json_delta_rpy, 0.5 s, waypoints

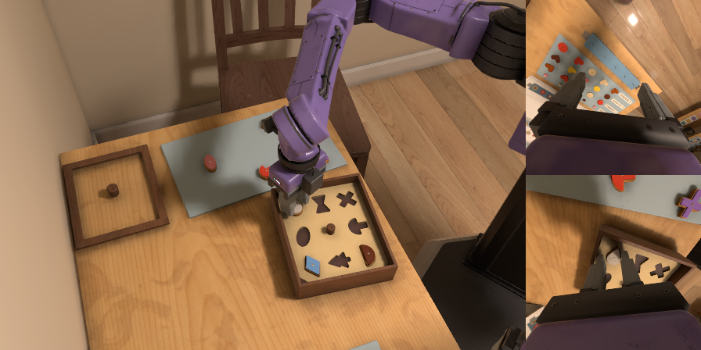R 423 -434 858, 0 0 -100, -98 18 0, 29. L 581 4 1028, 0 0 -100, 0 100 0, 94. Base. Camera 921 -141 1694, -49 -36 -80, -59 80 0

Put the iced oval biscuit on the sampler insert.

{"right": {"position": {"x": -0.5, "y": -26.0, "z": 28.6}, "rotation": {"roll": 0.0, "pitch": -0.1, "yaw": -5.5}}, "left": {"position": {"x": -0.2, "y": 0.2, "z": 0.1}}, "base": {"forward": 0.2, "left": 0.0, "turn_left": 0.0}}
